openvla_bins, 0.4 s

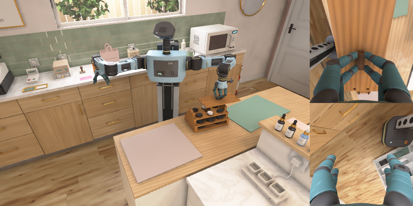R -485 -189 1688, 4 84 54, 99 5 -15, 112, tips 19 -66 131, 19 66 131, -19 66 131, -19 -66 131. L 471 -47 1353, 4 84 54, 28 51 -81, 9, tips 19 12 130, 19 -14 131, -19 -14 131, -19 12 131. Base. Camera 916, -4 -84 -54

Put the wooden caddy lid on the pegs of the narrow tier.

130 126 128 128 128 128 255 128 128 128 128 128 128 128 128 128 128 128 128 130 128 129 128 128 129 0 128 128 128 128 128 128 128 128 128 128 128 128 132 120 128
